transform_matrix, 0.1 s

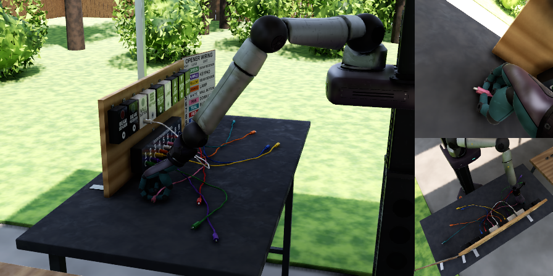R 614 335 -5, -1 17 -98, 100 4 0, 0, tips 17 36 105, 19 56 107, 6 44 66, -10 40 59, -21 40 53. Base. Camera 82 1642 645, 26 -92 -31, -96 -27 0
matrix: -0.035 0.999 -0.007 0.614 0.984 0.035 0.174 0.335 0.174 -0.001 -0.985 -0.005; gripper: 0.000; thumb: 0.017 0.036 0.105; index: 0.019 0.056 0.107; middle: 0.006 0.044 0.066; ring: -0.010 0.040 0.059; little: -0.021 0.040 0.053
base: 0.000 0.000 0.000

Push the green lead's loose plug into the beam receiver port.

matrix: -0.043 0.999 -0.010 0.612 0.984 0.044 0.173 0.337 0.173 -0.002 -0.985 -0.003; thumb: 0.020 0.051 0.096; index: 0.022 0.040 0.098; middle: 0.006 0.044 0.064; ring: -0.010 0.041 0.056; little: -0.021 0.041 0.052
